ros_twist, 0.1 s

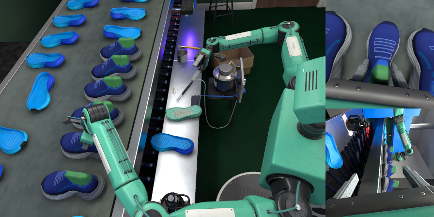R 545 -317 1055, 18 98 -9, -14 11 98, 110. L 803 241 1122, 47 11 -88, 24 -97 1, 53. Base. Camera 254 540 1920, 32 -53 -78, -91 -39 -11

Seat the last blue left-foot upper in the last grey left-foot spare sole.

right_twist: {linear: {x: 0.005, y: 0.002, z: -0.003}, angular: {x: 0.00, y: 0.00, z: 0.00}}
right_gripper: {position: 0.110}
left_twist: {linear: {x: 0.035, y: 0.001, z: -0.009}, angular: {x: 0.00, y: 0.06, z: -0.06}}
left_gripper: {position: 0.044}
cmd_vel: {linear: {x: 0.000, y: 0.000}, angular: {z: 0.00}}
